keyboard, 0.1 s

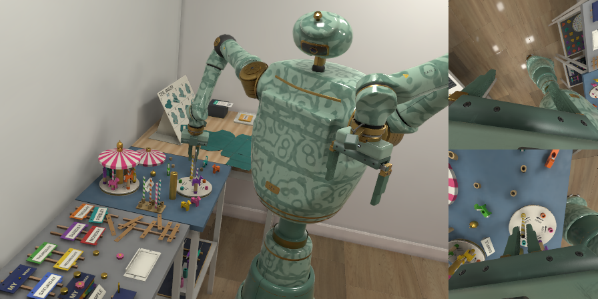R -46 830 1673, -1 100 0, 99 1 -11, 14. L 330 446 833, 0 100 0, -64 0 77, 110. Base. Camera 948, 4 42 91, 99 -11 0

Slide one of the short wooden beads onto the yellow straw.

R> d1 r6 w1
